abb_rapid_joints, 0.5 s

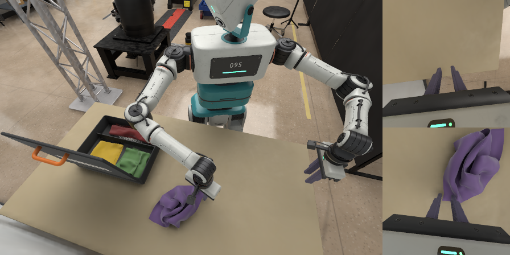R joints 78 32 -88 80 -99 84 92, 531 -181 22, 0 0 -100, -69 -73 0, 30. L joints 79 45 -79 86 82 -93 -71, 522 270 82, 0 0 -100, -93 36 0, 30. Torso joints 396. Base. Camera 746 -230 780, -61 4 -79, 10 99 -2
T_ROB_R: MoveAbsJ [78.3,32.2,-88.1,79.9,-98.9,84.1,91.6], vmax, fine, tool0;
T_ROB_R: g_MoveTo 30.0;
T_ROB_L: MoveAbsJ [78.8,45.0,-78.6,86.2,81.5,-92.8,-71.1], vmax, fine, tool0;
T_ROB_L: g_MoveTo 30.0;
Set_torso [395.6];
Set_base [0.0,0.0,0.0];

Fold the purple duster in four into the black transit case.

T_ROB_R: MoveAbsJ [77.9,33.9,-88.3,82.3,-99.2,83.8,92.2], vmax, fine, tool0;
